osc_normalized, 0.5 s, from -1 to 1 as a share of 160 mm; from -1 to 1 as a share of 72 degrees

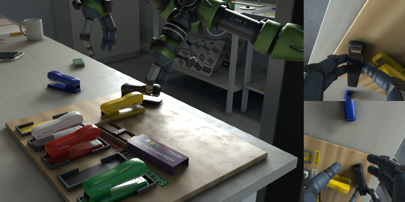R 422 -335 901, -1 0 -100, -92 -40 1, 47, tips 0 -33 145, 12 31 147, -12 31 146. L 342 -193 810, 12 -32 -94, 87 49 -5, 20, tips 0 19 144, 12 -18 147, -12 -18 147. Camera 873 525 1160, -54 -74 -40, -80 59 -1

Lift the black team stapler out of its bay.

[0.000, 0.000, 0.000, 0.000, 0.000, 0.000, 0.26, 0.000, 0.000, 0.000, 0.000, 0.000, 0.000, 0.000, 0.000, 0.000, 0.000, 0.000, -0.008, 0.000, 0.000, 0.000, 0.92, 0.000, 0.090, 0.046, 0.000, -0.084, 0.036, 0.000, -0.082, 0.036]
